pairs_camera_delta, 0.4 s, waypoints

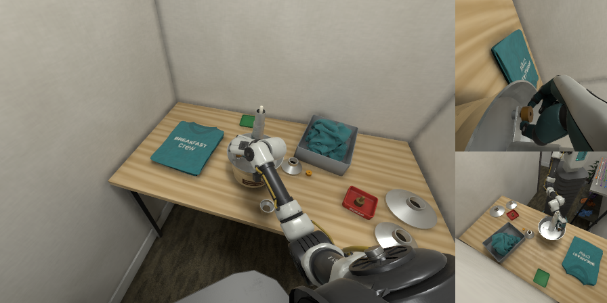R 48 6 835, 4 16 99, -95 -30 9, 12, tips 15 28 124, 15 66 125, 7 44 73, -10 40 65, -21 39 59. Base. Head -23 46. Camera 751, 0 -70 -72

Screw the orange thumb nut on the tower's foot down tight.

position x=-2 y=+0 z=+1 rotation rx=-5.1 ry=+23.0 rz=+28.8 grip=-12 thumb thumb_x=+3 thumb_y=+18 thumb_z=-5 index index_x=+3 index_y=-17 index_z=-6 middle middle_x=+0 middle_y=+0 middle_z=-4 ring ring_x=+0 ring_y=+0 ring_z=-4 little little_x=+1 little_y=+0 little_z=-3 | base forward=+0 left=+0 turn_left=+0.0 | head pan=+0.1 tilt=+0.0
